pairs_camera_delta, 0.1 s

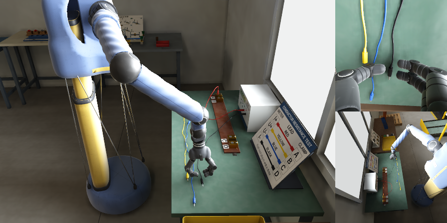R 174 334 1449, 10 91 39, 99 -13 5, 26, tips 0 -25 159, 15 23 160, -15 24 160. Base. Camera 1066, -3 -85 -52

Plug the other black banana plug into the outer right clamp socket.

position x=+1 y=+4 z=+0 rotation rx=+0.1 ry=+1.5 rz=+1.0 grip=+1 thumb thumb_x=+0 thumb_y=+0 thumb_z=+0 index index_x=+0 index_y=+0 index_z=+0 middle middle_x=+0 middle_y=+0 middle_z=+0 | base forward=+0 left=+0 turn_left=+0.0
